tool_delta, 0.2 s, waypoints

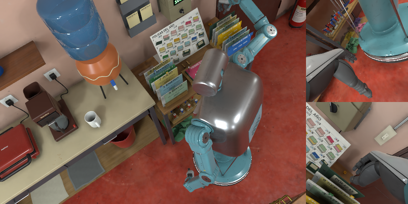R 261 1306 1390, -5 100 8, -54 -9 84, 18, tips 14 29 125, 22 64 127, 4 61 127. L -44 1921 384, 1 99 -14, 7 -14 -99, 96, tips 15 12 123, 21 -106 124, 4 -106 125. Base. Camera 2327, -15 87 48, 99 17 0

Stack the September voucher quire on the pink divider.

R493485505489500500499t500501500i500501500m500500500 L500500500t500500500 B500500500
